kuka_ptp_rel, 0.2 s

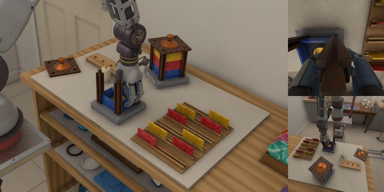R joints 7 38 123 0 19 83, 656 -58 932, 0 0 -100, 0 -100 0, 4, tips 18 -9 147, 18 10 147, -18 10 147, -18 -10 147. Torso joints 534. Camera -44 -733 1624, 62 54 -57, 68 -73 5

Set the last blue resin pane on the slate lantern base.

GRIP(7.2)
SET_thumb({thumb_x 0.0, thumb_y -3.5, thumb_z -0.1})
SET_index({index_x 0.0, index_y 3.8, index_z -0.1})
SET_middle({middle_x 0.0, middle_y 3.6, middle_z -0.1})
SET_ring({ring_x 0.0, ring_y -3.7, ring_z -0.1})
